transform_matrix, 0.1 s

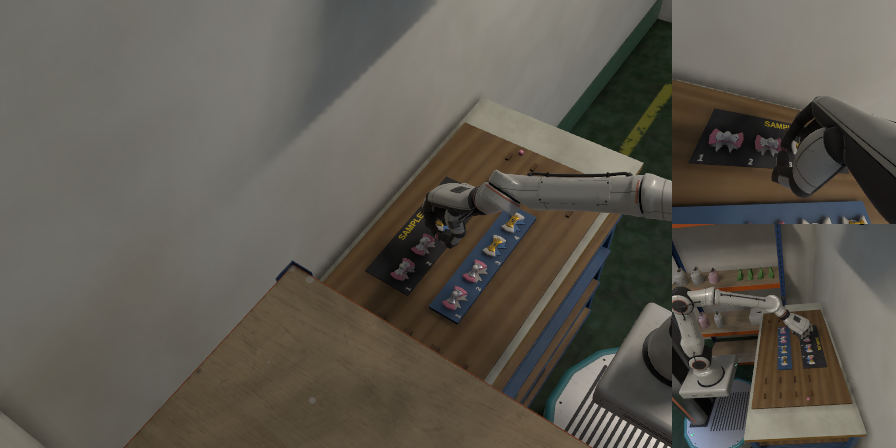R 654 128 907, 8 19 -98, 94 -34 1, 0, tips 25 51 154, 27 79 157, 9 64 89, -14 60 80, -31 59 73. Base. Camera 72 996 2332, 45 -42 -79, -78 -62 -12
matrix: 0.333 0.940 0.077 0.654 0.921 -0.342 0.187 0.128 0.202 0.009 -0.979 0.907; gripper: 0.000; thumb: 0.025 0.051 0.154; index: 0.027 0.079 0.157; middle: 0.009 0.064 0.089; ring: -0.014 0.060 0.080; little: -0.031 0.059 0.073
base: 0.000 0.000 0.000

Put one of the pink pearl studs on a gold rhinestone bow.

matrix: 0.229 0.972 0.047 0.609 0.953 -0.234 0.193 0.098 0.199 0.001 -0.980 0.907; thumb: 0.026 0.056 0.152; index: 0.027 0.075 0.154; middle: 0.009 0.063 0.090; little: -0.030 0.059 0.073
